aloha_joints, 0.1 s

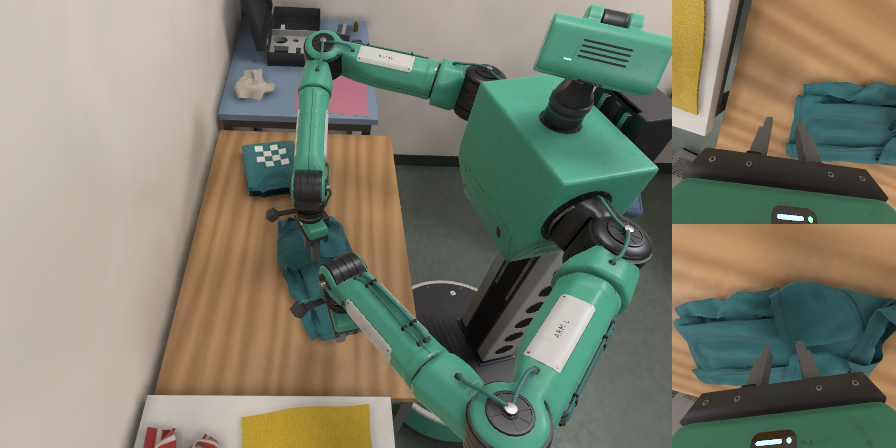R joints 94 34 -112 109 -91 63 63, 523 -104 63, -2 13 -99, 17 -98 -13, 35. L joints 94 38 -107 112 87 -76 74, 518 144 97, 0 1 -100, -1 -100 -1, 33. Torso joints 627. Base. Camera 684 582 999, -20 -62 -76, -97 25 5
[1.641, 0.660, -1.873, 1.955, 1.522, -1.318, 1.284, 0.30, 1.632, 0.599, -1.961, 1.897, -1.581, 1.098, 1.105, 0.32, 0.627, 0.000, 0.000, 0.000]

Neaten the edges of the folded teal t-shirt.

[1.640, 0.660, -1.873, 1.955, 1.522, -1.318, 1.284, 0.30, 1.592, 0.592, -1.973, 1.880, -1.618, 1.066, 1.101, 0.32, 0.627, 0.000, 0.000, 0.000]
